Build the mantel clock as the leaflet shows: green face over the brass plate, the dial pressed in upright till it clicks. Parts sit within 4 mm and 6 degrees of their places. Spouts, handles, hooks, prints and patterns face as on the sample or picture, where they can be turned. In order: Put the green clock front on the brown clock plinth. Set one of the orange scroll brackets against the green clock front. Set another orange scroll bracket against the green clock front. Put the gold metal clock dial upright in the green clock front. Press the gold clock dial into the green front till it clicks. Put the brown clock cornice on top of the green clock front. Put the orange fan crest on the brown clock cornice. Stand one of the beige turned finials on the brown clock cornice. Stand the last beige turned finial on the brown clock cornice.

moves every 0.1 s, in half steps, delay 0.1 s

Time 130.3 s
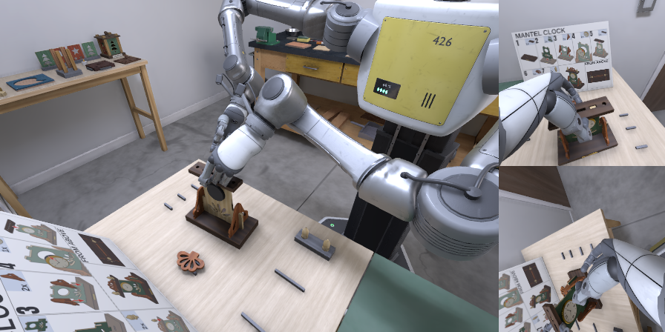C538 R473599403474515405466591523012t516531622i518571624m506547580r489543571e490517510 L478593361457588522549502587018t516473621i517426623m507452567r489454560e571566308

Lt501482496i503518494
Rt500498500i500502500 Lt501486497i502514495
Rt499495500i499505500 L503502501t500495499i501505499
R501498497t499491500i499508500 L503500501t500501500i500499500
Rt498490500i498510499e499506503 L502498499
R501494497503498501500t498489504i499511503 L502496499t500501500i500499500
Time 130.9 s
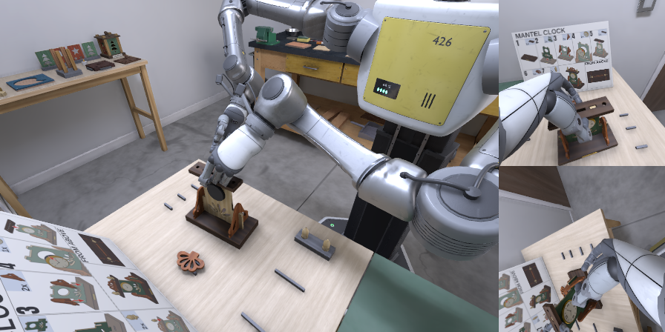C538 R473599402474514405466591523021t515525622i517577624m506547580r489543571e490518510 L478593361457588522549502587020t516475621i518425623m507452567r489454560e571566308

R499486492506494504500t497489507i499511507 Lt500501500
R497474480511490509500i500508507 L504494501t499503500i499498500
R493464467517486513500 L506492500t499504500i499496500
R487456458523484517500t499498501 L509486497e498488494
